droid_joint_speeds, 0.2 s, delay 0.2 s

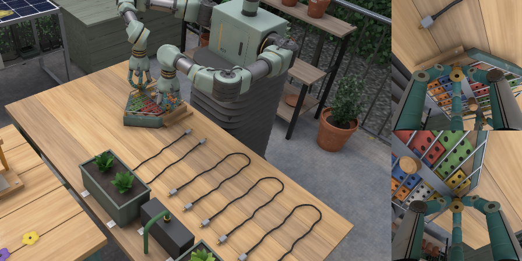R joints 101 48 -104 120 -116 97 -67, 428 -221 94, 0 0 -100, 31 -95 0, 23, tips 0 -19 146, 16 10 146, -17 11 146. L joints 93 9 -93 102 -121 106 66, 426 -32 95, 0 1 -100, 99 11 0, 22, tips 0 19 146, 17 -9 146, -17 -10 146. Torso joints 285. Base. Camera 1223 887 1053, -55 -51 -67, -73 68 8

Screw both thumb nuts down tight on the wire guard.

[-0.22, 0.02, 0.31, 0.01, -0.18, 0.26, 2.08, 0.94, 0.000, 0.000, 0.000, 0.000, 0.000, 0.000, 0.000, 0.000, 0.000, 0.18, -0.03, -0.22, 0.00, 0.27, -0.31, -2.11, 0.95, 0.000, 0.000, 0.000, 0.000, 0.000, 0.000, 0.000, 0.000, 0.000, 0.000, 0.000, 0.000, 0.00]
